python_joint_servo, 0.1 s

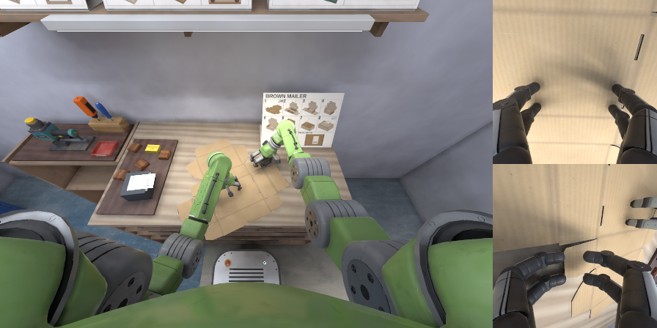R joints -2 40 17 18 63 -105 -87, 591 -59 18, -17 50 -85, -40 75 52, 24, tips 18 -21 130, 18 19 130, -18 19 130, -18 -21 131. L joints -15 -22 54 67 43 -123 -6, 434 99 16, 1 0 -100, -44 90 -1, 109, tips 18 64 147, 18 -61 147, -18 -64 147, -18 65 147. Torso joints 737. Base. Head 0 57. Camera 98 -3 776, 55 0 -84, 0 -100 0
right.servo_j([-0.027, 0.705, 0.299, 0.317, 1.106, -1.835, -1.518])
right.gripper.move(0.024)
right.move_thumb(0.018, -0.021, 0.130)
right.move_index(0.018, 0.019, 0.130)
right.move_middle(-0.018, 0.019, 0.130)
right.move_ring(-0.018, -0.021, 0.131)
left.servo_j([-0.266, -0.379, 0.950, 1.169, 0.748, -2.152, -0.105])
left.gripper.move(0.109)
left.move_thumb(0.018, 0.064, 0.147)
left.move_index(0.018, -0.061, 0.147)
left.move_middle(-0.018, -0.064, 0.147)
left.move_ring(-0.018, 0.065, 0.147)
torso.move(0.737)
base.move(0.000, 0.000, 0.000)
head.move(0.002, 0.995)

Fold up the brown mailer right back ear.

right.servo_j([0.018, 0.719, 0.266, 0.298, 1.258, -1.856, -1.614])
right.gripper.move(0.017)
right.move_thumb(0.018, -0.017, 0.129)
right.move_index(0.018, 0.015, 0.128)
right.move_middle(-0.018, 0.014, 0.128)
right.move_ring(-0.018, -0.015, 0.128)
left.servo_j([-0.263, -0.368, 0.916, 1.161, 0.726, -2.111, -0.132])
left.gripper.move(0.113)
left.move_thumb(0.018, 0.060, 0.148)
left.move_index(0.018, -0.069, 0.146)
left.move_middle(-0.018, -0.063, 0.147)
left.move_ring(-0.018, 0.060, 0.148)
torso.move(0.736)
head.move(0.001, 0.993)
